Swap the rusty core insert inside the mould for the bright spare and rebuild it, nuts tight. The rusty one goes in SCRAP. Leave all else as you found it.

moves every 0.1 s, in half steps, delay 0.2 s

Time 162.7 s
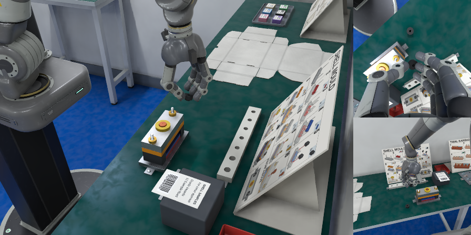C538 R500630444506600504582493557015t500479676i530517678m500518678r470515678e412511456

R460502441498424500500t500501500
R460500441498424502500
R462502441498424502500
R462502443500424500500
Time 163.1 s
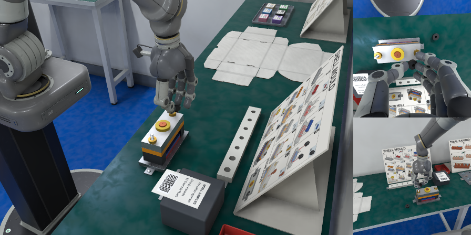C538 R491631431503600506537494593015t500479676i530517678m500518678r470515678e408510452

R460500443500422500500
R460500441498422500500
R464502445498424500500
R475510463498432502500
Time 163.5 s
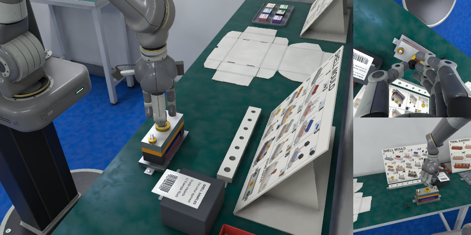C538 R482631418500600506479494598015t500479676i530517678m500518678r470515678e406510449

R487516482498446502500
R496512494498470500500
hold
hold
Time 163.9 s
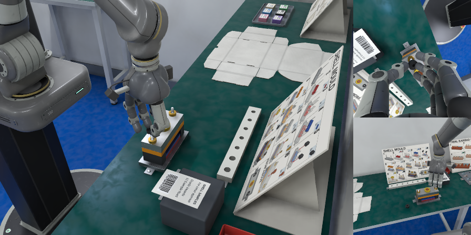C538 R478633413497600504443495582016t500479676i530517678m500519678r470515678e407510448

hold
R494488490500502502500
R487476480502506502500
R481482471504510502500
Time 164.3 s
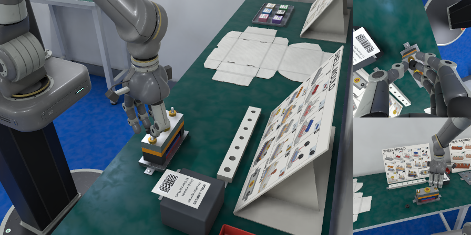C538 R478632412497600504443495582015t500479676i530517678m500518678r470515678e406510448

R477494465506512502500e493502476
R475500463506512504500e491502466
R471500455506514504500e491504464
R469502453508514504500e491506462
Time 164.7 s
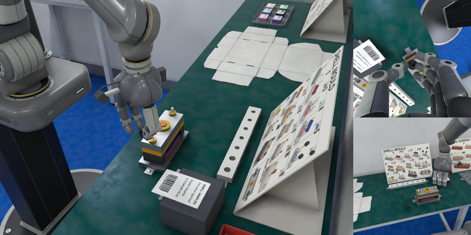C538 R473630405495600508450491586015t500479676i530517678m500518678r470515678e404510444

R467504451508516504500e491508458
R467520451508516506500e499512452
R469544455510516506500
R481564467512514506500
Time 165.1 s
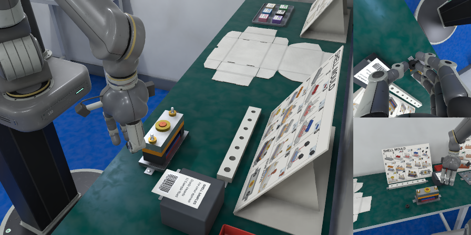C538 R465632394494599515461484591015t500479676i530517678m500518678r470515678e403512435

R492576484510510504500
R496582496508506504500
R498580500508504504500
R500564498506504502500
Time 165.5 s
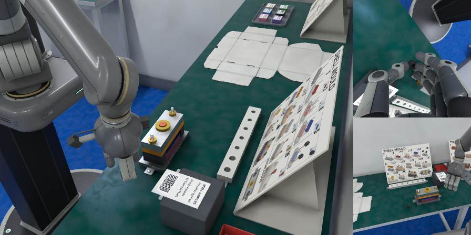C538 R463648390492597524469474592015t500479676i530517678m500518678r470515678e408519421

R500542500502502500500
R500524502e499510478
R500516500e493508480
R500512498m500499500e496506488
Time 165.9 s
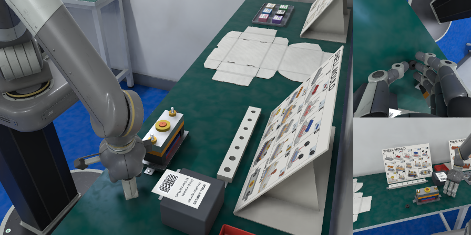C538 R463659390491596527471471591015t500479676i530517678m500518678r470515678e412524413

R500506500m500501500
Rt500498500i500502500m500502500r500502500
Rt500496500i500504500m500503500r500504500
R500502500t500495500i500505500m500504500r500505500
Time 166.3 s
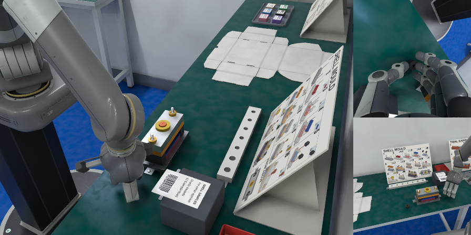C538 R463660390491596527471472591016t500479676i530517678m500519678r470515678e411524411

Rt500489500i500509500m500508500r500512500
Rt500487501i500508500m500508500
Rt500487501m500505500
R500502500t500488501
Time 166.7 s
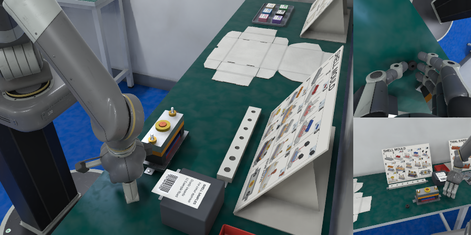C538 R463660390491596527471472591028t500474674i530525678m500526678r470525678e411524411

R500496500t500489502
R500486500496500498500t500488502i500502500m500502500r500502500
R500480502488500496500t500490502i500503501r500502500
R500478504478500493500t500500501m500502500
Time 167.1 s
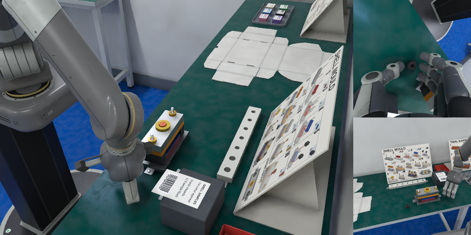C538 R463659390492596526470473592041t500464676i530528678m500528678r470528678e410523413

R500480504474500491500t500505500i500501500
R498484504474500491500t500507499
R498490502482500493500
R500494500492500496500
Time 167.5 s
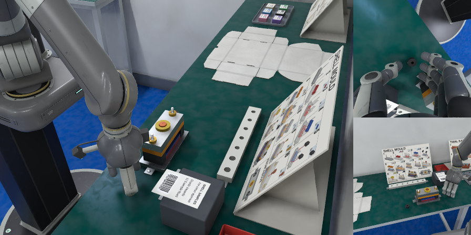C538 R463655390498600508470492595042t500465676i530530678m500530678r470530678e406516425

R500498498498500500500
Rt500501500
Rm500499500r500499500
R500512504t500502500i500499500m500498500
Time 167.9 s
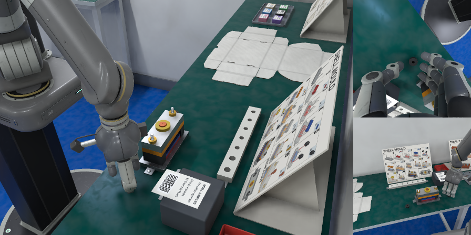C538 R463654390499600504469496595040t500467676i530530678m500530678r470530678e406515427

R500530508t500507498i500496499m500495499r500496499
R500536508t500503500i500498500m500498500r500498500
R500530506t500500501i500500501r500500501
R500520504t500503501i500496500m500496500r500496500
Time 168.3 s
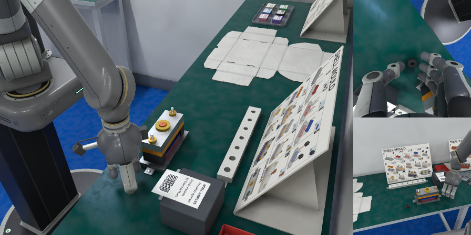C538 R463659391499600504469496595032t500471675i530528677m500527678r470527678e408517425

R500512500500500500500i500495500m500495500r500495500
Rt500504500i500495500r500495500
Rt500505499i500498500r500498500
Rt500516495i500493498m500492498r500493498
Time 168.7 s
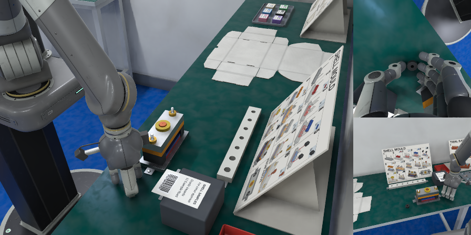C538 R463661391499600503469497595027t500473676i530524678m500523678r470524678e409518423

Rt500525490i500488496m500487496r500487496
Rt500519493i500491497m500489496r500490497
Rt500513496
Rt500505499i500501501m500489497r500502501
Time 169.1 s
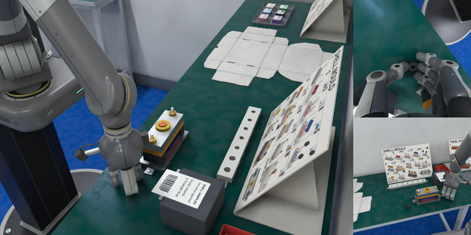C538 R463662391499600504469496595021t500481673i530514675m500525678r470513675e409518423

R500486504t500500501i500504502m500491498r500505502
R500462502t500499501i500505502m500492498r500506502
R500432500t500499500i500505501m500493498r500505501
R500410500t500499500i500504501m500494499r500504501
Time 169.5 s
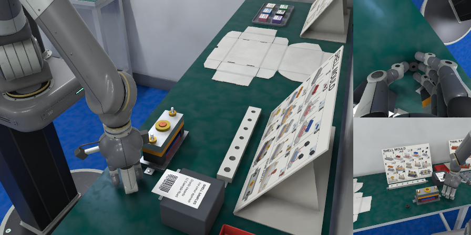C538 R463658392499600504470496595023t500479675i530517676m500525678r470516677e407516426

R502400502502496500500m500495499
R504400504502492502500t500499500i500502501m500496499
R517420522502488502500
R540452553502482502500t500501500m500496499
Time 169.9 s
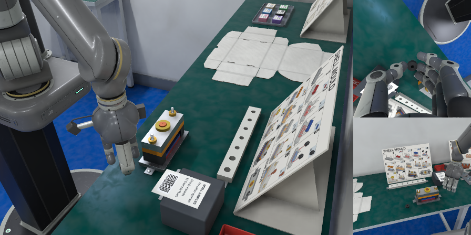C538 R463637392499600504467496594024t500476675i530520677m500523678r470520677e399511438

R554480574500478502500t500504499i500499500m500495499
R560496580500476500500t500505499r500499500
R548508567502476500500
R533516545502478500500t500504499m500496499
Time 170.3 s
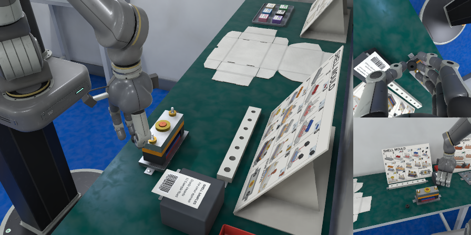C538 R474631406498600504452495588023t500476676i530520678m500522678r470520677e400510442

R517516524502484500500t500502500
Rt500501500i500501500m500496499r500501500
R500500500m500497499
R500500498500500498500
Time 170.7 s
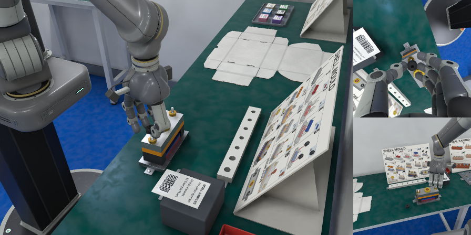C538 R478633413496600504442494581024t500476676i530520678m500523679r470519677e403511441

Rt500501499
Ri500501500r500501500
R500504500
R500514500t500501500
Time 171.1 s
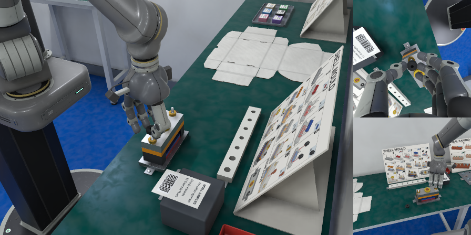C538 R478633413497600504442495581024t500475676i530521678m500523678r470520677e403511441

R500520500t500503499i500499500m500496499r500499500
R500520500t500506499i500498500m500495499r500498500
R500514500
hold
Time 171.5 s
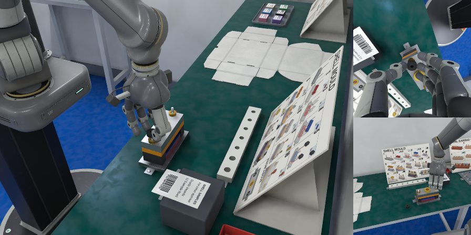C538 R478637413497600504442495581023t500475676i530521678m500522678r470520677e405512439

Rt500503499m500496499
Rt500502499i500501500m500497499r500501500
Rt500501500
R500502500500528500500t500501500
R500502500500572500500t500501500i500501500m500498499r500501500
R500502500500596500500t500504499i500499500m500495499r500499500
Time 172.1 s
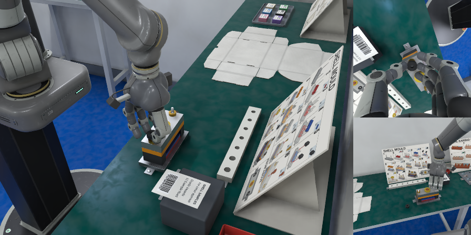C538 R478638412497600504445495583023t500476676i530520678m500522678r470520677e405512439

R500502500500602500500t500510497i500496499m500492498r500496499
R500502500502600500500t500517494i500492498m500489497r500493498
R500500502502598500500t500517493i500493497m500488496r500493497
R500500502500596500500t500514495i500496499r500496499
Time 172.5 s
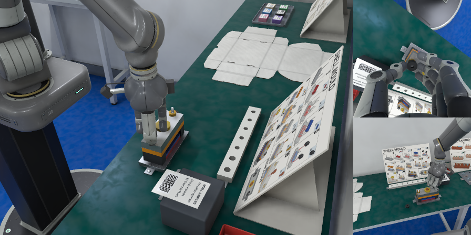C538 R478638412501600505513495599022t500477676i530519677m500522678r470518677e404511441

R500500504500594500500t500511496i500499500m500490497r500499500
R500500504500594500500t500509497i500502501m500491497r500502501
R502500502500592500500t500507498i500503501m500492498r500503501
R502500504500590500500t500505499i500503501m500492498r500503501
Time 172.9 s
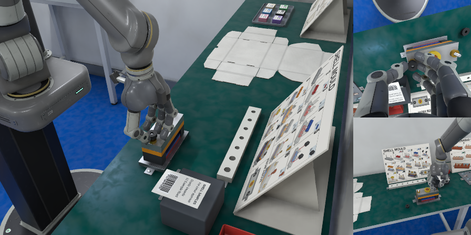C538 R478638412504600504570494571022t500478675i530513676m500523678r470513675e403510444

R502500502500588498500i500503501m500493498
R502500502500588498500m500492498r500502501
R502500502500588500500t500505499m500494499
R502502500500588500500t500504499r500502501
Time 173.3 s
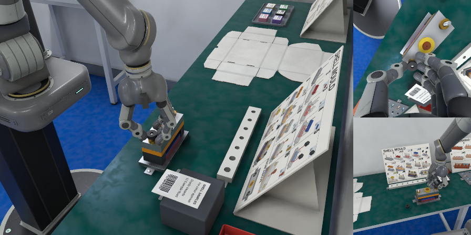C538 R478638412506600500600494501023t500477676i530517677m500523678r470516676e402510447

R502500500500588500500i500501500
R502500500500588500500t500503499m500495499
R502502500498588500500t500502499i500502500r500502500
R502502500498588500500
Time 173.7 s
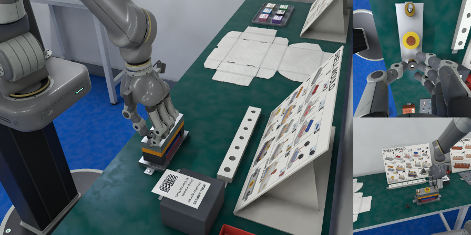C538 R478638413505600496578494438023t500476676i530518677m500523679r470518677e403510448

R502502500500588500500t500504499m500495498r500501500
R502502500500590500500t500507498i500499500m500493498r500498500
R502502500498592500500t500510497i500497499m500492497r500497499
R502500500498594500500t500511496i500496499m500491497r500496499
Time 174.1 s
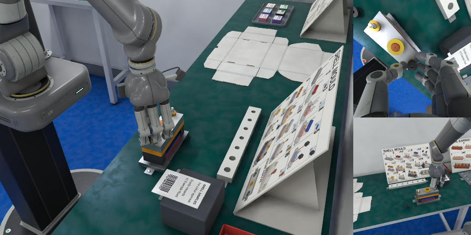C538 R478638413501600494521494402023t500476676i530519677m500522679r470519677e405510449

R500500498500596500500t500509497r500498499
R500502498500598500500t500508498i500499500m500492498
R500500498498602500500t500507498i500501500m500493498r500501500
R500500498498604500500t500506498
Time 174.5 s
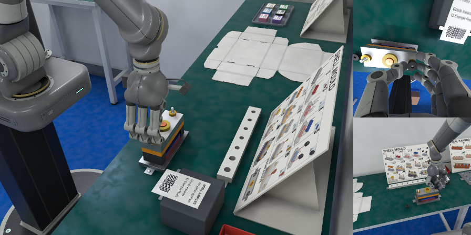C538 R478638413496600495451494413022t500477676i530516676m500523679r470516676e408511449

R500502498500606500500t500505499i500502501m500494498
R498500498500608500500m500493498r500501501
R498500498500610502500
R498502500500610502500t500505498m500494498
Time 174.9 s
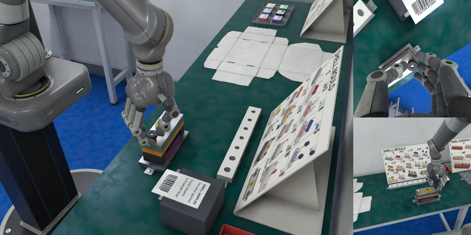C538 R479638413493600498403493476023t500477676i530517677m500523679r470517677e411511449

R498502500500584500500t500504498i500501500r500501500
R498500500500546500500t500503499m500495499
R498500500500522500500
R500502500500514500500t500506498m500494498
